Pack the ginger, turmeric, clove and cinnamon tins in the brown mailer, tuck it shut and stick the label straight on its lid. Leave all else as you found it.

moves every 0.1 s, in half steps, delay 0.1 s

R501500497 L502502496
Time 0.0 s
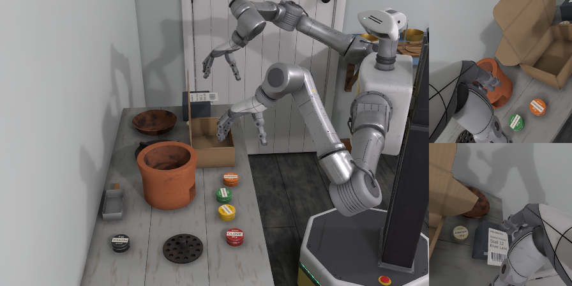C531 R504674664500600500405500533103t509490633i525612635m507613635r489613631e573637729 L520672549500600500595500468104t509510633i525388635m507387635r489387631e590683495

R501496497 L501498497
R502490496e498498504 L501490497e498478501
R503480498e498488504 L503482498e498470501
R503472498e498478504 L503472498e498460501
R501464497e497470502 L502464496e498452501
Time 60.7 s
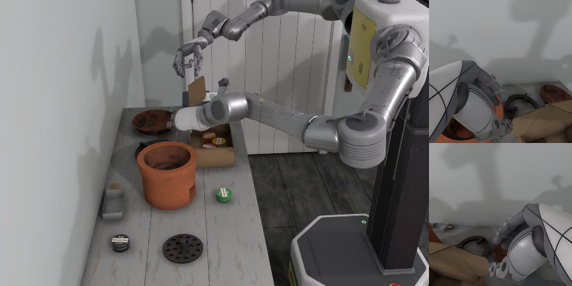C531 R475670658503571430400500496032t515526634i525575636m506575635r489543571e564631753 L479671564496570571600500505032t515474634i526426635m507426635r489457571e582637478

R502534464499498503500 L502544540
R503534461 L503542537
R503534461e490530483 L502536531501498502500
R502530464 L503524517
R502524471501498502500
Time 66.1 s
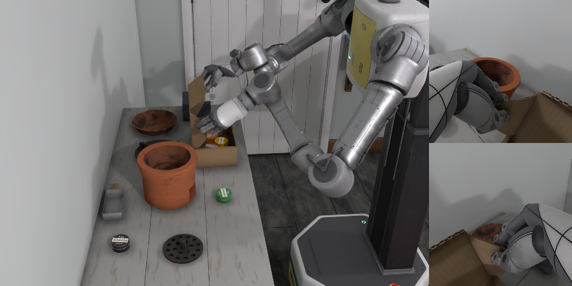C531 R485680642442570457439499580000t517542634i526557635m507557635r489547560e560680715 L489680579437569535550501586000t517459633i526445636m508444635r489453560e579686516

R501502495t500512496 Lt499489496
Rt500512496 Lt499489497
R500502496500496500500t500506498i499497499m500497499 L500504500502506499500t499494499i499504499m499503499
R497502499500488500500t500501500i500501500m500500501 L496504498500512500500t500499500i500499500m500501500
R493502504502478499500t500499500m500501500 L493504492500520500500t500501500m500499500
R490502506502470499500 L491504489500530500500i501497501
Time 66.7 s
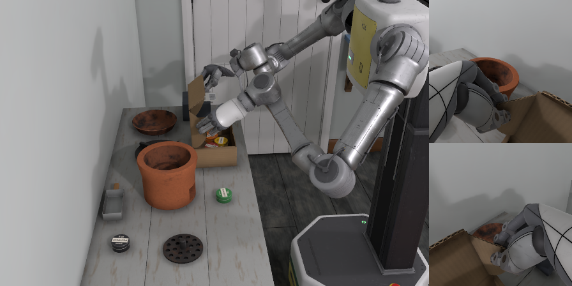C531 R485680643445570454435499576000t517542634i526559635m507557636r489547560e560679717 L489680578439569539555502584000t517460634i526445636m508444636r489453560e579685514

R489500509500466500500t500499500i500501500m500501499e524466578 L489502485500536500500t500501500i500498500m500499500e509468451
R488498511500464500500t500499500e526458582 L489500481500538500500i501495501m500498500e507462448
R490496515500464500500t499495500i500505500m500505500e526456577 L492494479500536500500t499505499i500495499m500495499e505460453
R496490516500468500500t499491500i500509500m500511499r500498505e528456572 L496490477500532500500t499509500i500488500m500486499r500502505e504462459
R505476525500478500500t498488500i500512500m500514500 L506478471500522500500t498512500i500487499m500486499e504462463
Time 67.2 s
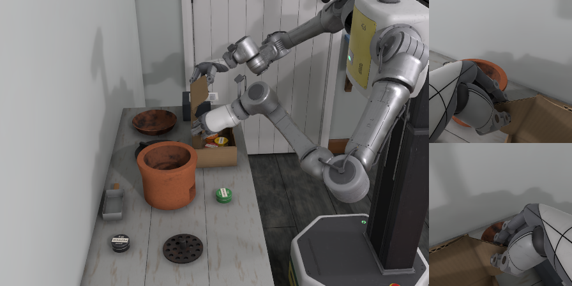C531 R482680645462571440415499553007t517538634i526562635m507561635r489547560e564671732 L486680575455570555578501563008t516464634i527441636m508440635r489453560e584677500

R517462537t498488500i500512500m500513500r500499506 L522462462t498513501i499486500m499487501r500501506e505464465
R521458536502496503500t498488500i500512500m500511500r500499506 L526458462496504505500t498512501i499488500m499490501r500501506e505468472
R517464525508492509500t498488500i500511500m500510500r500499505 L521468472489508509500t498512500i499488500m499490501r500501505
R509478511516488516500t498488500i500511500m500510500r500499504 L509478483485512513500t498512500i500488500m500489500r500501504
R501490502521486520500t498488500i500511500m500511500r500499502 L500490493478514517500t498512500i500489500m500489500
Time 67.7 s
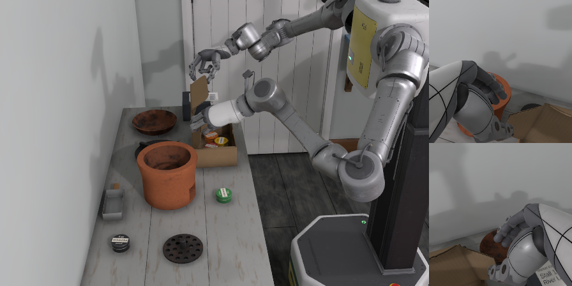C531 R486670654465571439410493543044t514520634i526580635m507581635r489544570e568661744 L491671568457571556584508554046t513482634i525420636m507420636r489456570e590668488

R497496495523484524500t498489500i500511500m500511500 L496496498474516519500t498511500i500489500m500489500
R496496493524482525500t498489500i500511500m500511500 L497498499474518522500t498511500i500489500m500489500
R499496494523482524500t499493500 L498498501475518521500t499507500
R500496493523482524500t500497500 L498496501475518521500t500503500
R499496494523482524500 L498496501474516522500t500499500
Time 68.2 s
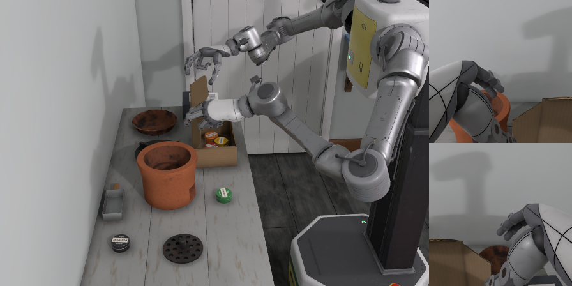C531 R484669653458575449409466525074t511505634i526596635m507596635r489543571e569659747 L489669568452575545587535535078t511498634i526404636m507404636r489456571e591665485

R499496494523482524500e516488521 L500498500474516522500t500497500
R499496494523484524500 L500498500475518521500
R500496493524484525500 L498498501475518521500e488490500
R500498493524482525500 L498498501475516521500
R500498493523482524500 L500498500475516521500
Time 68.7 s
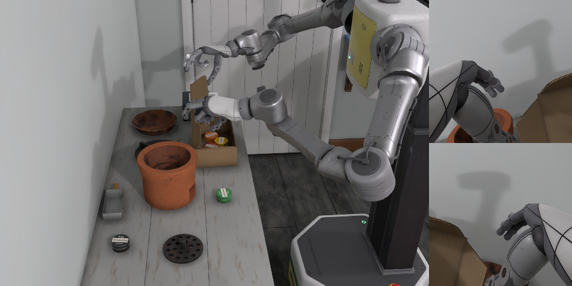C531 R483668653448575459418443500075t511505634i526596635m507596635r489543571e570657749 L488668568443574535581558510076t511495634i526404636m507404636r489456571e593663483

R499498494523482524500e515486519 L500498500475518521500
R500496493523482524500 L500498500475518521500
R500496493523482524500 L500498500474518522500
R500496493523484524500 L499500503473516520500
R499498494523484524500 L499500503475516521500
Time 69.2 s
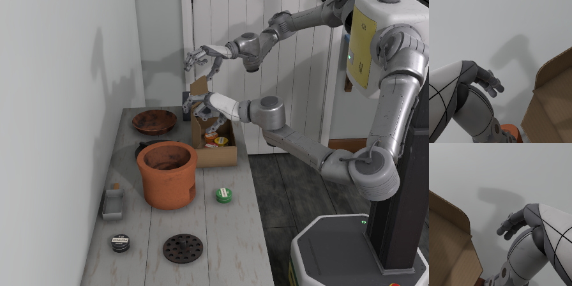C531 R482667652438570466434429473075t511505634i526596635m507596635r489543571e571655751 L487667569433570527568571482076t511495634i526404636m507404636r489456571e595661482

R498498492521482525500 L499500503475518521500
R498498489521482525500 L498500504475518521500
R500498488523484524500 L498500504475516521500
R500498488519486521500 L499502505479514516500
R498498489513488515500 L499502503485510513500
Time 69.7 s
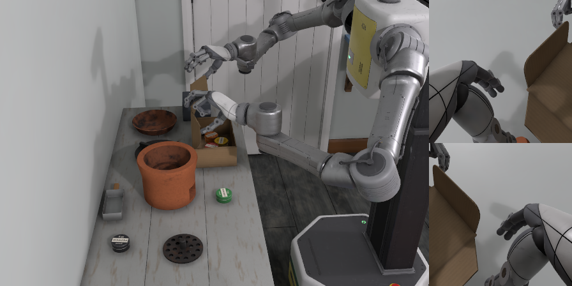C531 R481666650428562470457425449075t511505634i526596635m507596635r489543571e572655751 L486666570424562521549575455076t511495634i526404636m507404636r489456571e595662482

R500500493509492508500 L500500500491506508500
Re510502506 L502500499498504504500
hold
L502502496500500500500
hold
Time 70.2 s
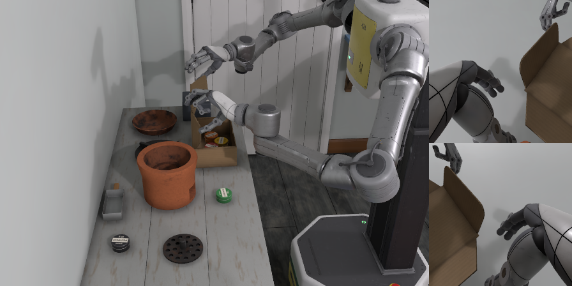C531 R481666650426560470463426443075t511505634i526596635m507596635r489543571e572655751 L485666571422559521543574449076t511495634i526404636m507404636r489456571e596663483

hold
hold
hold
R501496495
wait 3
R493508492 L497510506
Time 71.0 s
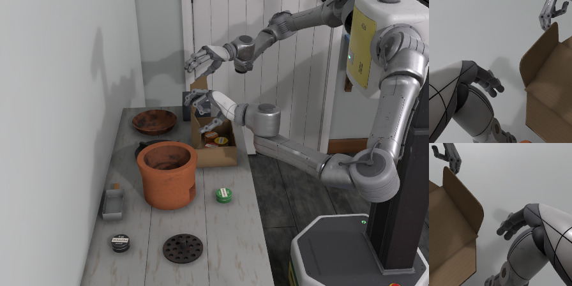C531 R480666650426560470463426443075t511505634i526596635m507596635r489543571e572654751 L485666571422559521543574448076t511495634i526404636m507404636r489456571e595663482

R485518486500498500500 L490520515e466508522
R471526478 L473528520501498502500e456518532
R467528471 L462530522e453522539
R485518467 L479522524500500500500e459514533
R511506468501500502500 L503510526
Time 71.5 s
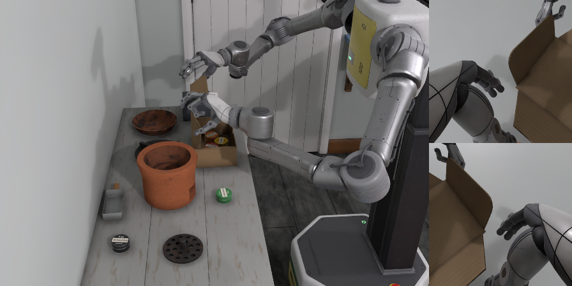C531 R475671646426560469464426443075t511505634i526596635m507596635r489543571e569660746 L480671575422559520543575449076t511495634i526404636m507404636r489456571e590667488

R528498472503500501500 L522502526499500498500
R531498473504500500500 L528502525497500499500
R526500473506498499500t500501500 L525502523495502499500t500498500
R525502472506498499500e494484506 L521504525494502497500t500498499
R525502472509498499500t500502500 L519504526492502498500
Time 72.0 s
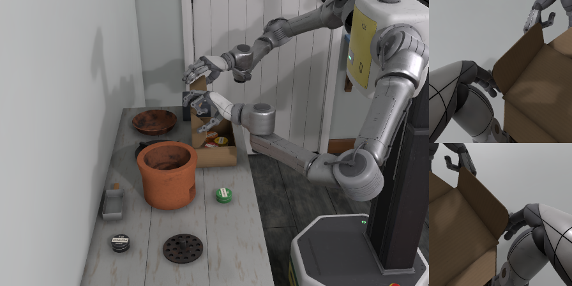C531 R479672639426561471464428441076t511504634i526596635m507596635r489543571e566659744 L483672583423560519543573447077t511496634i526404636m507404636r489456571e587666489

R524502470511498498500 L518504527489502497500
R521500469511498498500t500502500 L517504529489502497500t500496501i500501500m500502500
R521502469511496498500 L519506528492504498500t500494501i500502500m500503500r500500498
R523506473506490499500t500503500 L519508526495510499500t500496501i500502500m500502500r500500497
R525508476502486499500 L522510522497514499500r500500497
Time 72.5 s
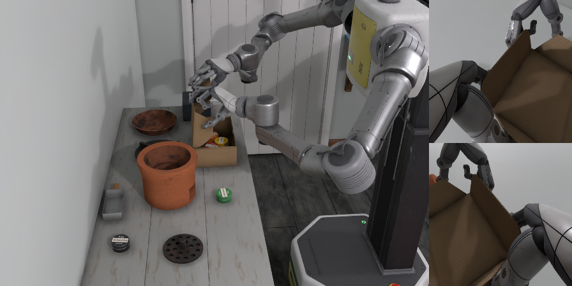C531 R485673632428564474465434433077t511503634i526597635m507596635r489543571e559653742 L488673591424564516543566439074t511494634i525403636m507406636r489456570e581660489

R528512484499482498500 L527514514502518499500t500498500i501501500
R529514490496478500500t501505500i500499500 L528518509506522499500
R529516495493476500500t501506500 L528518505506524499500t500494500i501502500m500501500r500500499
R529518495495476499500t501507500 L528520505507526500500
R525516495495478499500 L524518502507524500500t500495500r500499498
